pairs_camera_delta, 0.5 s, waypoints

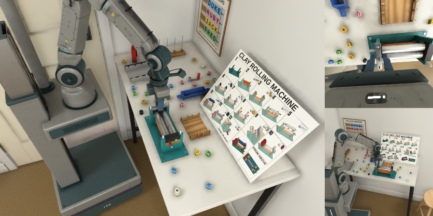R -12 -12 975, 0 70 72, 33 68 -66, 24. Camera 796, 0 -70 -72

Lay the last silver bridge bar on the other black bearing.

position x=+0 y=-14 z=-14 rotation rx=+0.0 ry=+0.0 rz=+0.0
